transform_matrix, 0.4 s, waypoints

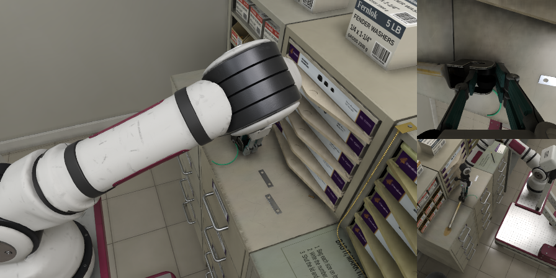R 685 252 31, 2 27 -96, 11 -96 -27, 33. Camera 369 -327 710, 22 66 -71, 95 -32 -1
matrix: 0.994 0.110 0.016 0.685 0.102 -0.957 0.271 0.252 0.045 -0.267 -0.963 0.031; gripper: 0.033

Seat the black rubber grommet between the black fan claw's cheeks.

matrix: 0.994 0.110 0.016 0.684 0.102 -0.957 0.271 0.252 0.045 -0.268 -0.962 0.031; gripper: 0.048
